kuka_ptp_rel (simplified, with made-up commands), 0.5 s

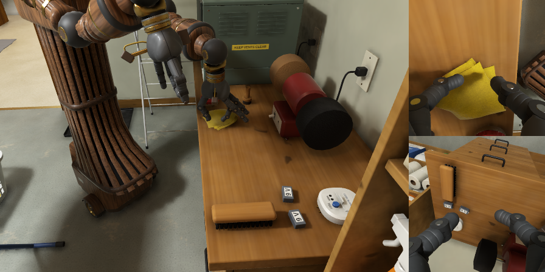R joints 60 -3 60 0 -100 -148, 787 -200 268, 34 4 -94, -82 50 -28, 44, tips 0 -31 145, 23 102 129, 0 30 147, -23 103 129. L joints 55 -18 31 -13 -88 49, 693 44 45, -1 5 -100, -83 -56 -2, 32, tips 0 26 145, 23 -102 129, 0 -24 146, -23 -102 129. Torso joints 784. Camera 1242 -628 600, -54 60 -59, 75 66 -1

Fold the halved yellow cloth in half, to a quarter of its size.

L: PTP_REL {A1 -2.61, A2 0.47, A3 0.97, A4 0.34, A5 4.04, A6 -1.07}
L: GRIP(31.9)
